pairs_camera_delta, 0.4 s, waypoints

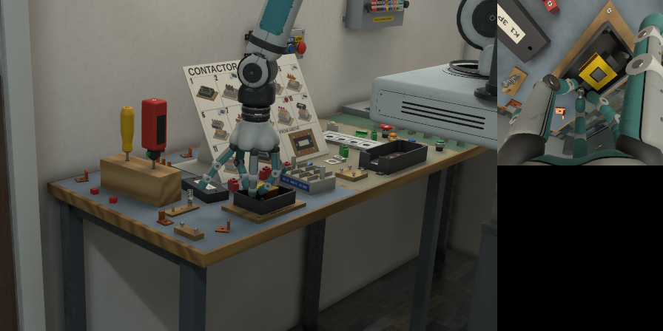R 8 45 1465, -4 95 30, 58 27 -77, 23, tips 0 -20 146, 109 -35 132, 12 16 147, -11 16 147, -106 -34 135. Base. Camera 548, 4 -95 -30

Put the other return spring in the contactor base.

position x=-5 y=-32 z=-5 rotation rx=-0.2 ry=+4.1 rz=+1.2 grip=+1 thumb thumb_x=+0 thumb_y=+0 thumb_z=+0 index index_x=+3 index_y=-1 index_z=-3 middle middle_x=+0 middle_y=+0 middle_z=+0 ring ring_x=+0 ring_y=+0 ring_z=+0 little little_x=-7 little_y=-3 little_z=-5 | base forward=+0 left=+0 turn_left=+0.0
